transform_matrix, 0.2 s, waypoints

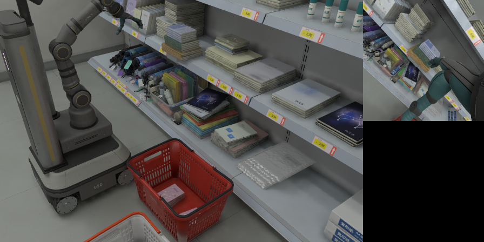R 377 -8 807, 5 -1 -100, 100 0 5, 81, tips 13 -28 93, 18 106 93, 3 107 94. Base. Camera -401 -1500 1378, 49 67 -56, 80 -60 0
matrix: -0.003 0.999 0.053 0.377 1.000 0.004 -0.008 -0.008 -0.009 0.053 -0.999 0.807; gripper: 0.081; thumb: 0.013 -0.028 0.093; index: 0.018 0.106 0.093; middle: 0.003 0.107 0.094
base: 0.000 0.000 0.000

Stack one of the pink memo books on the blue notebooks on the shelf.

matrix: -0.003 0.998 0.061 0.378 1.000 0.004 -0.011 -0.008 -0.011 0.061 -0.998 0.806; thumb: 0.013 -0.028 0.092; index: 0.018 0.107 0.092; middle: 0.003 0.108 0.094
base: -0.055 -0.006 0.007
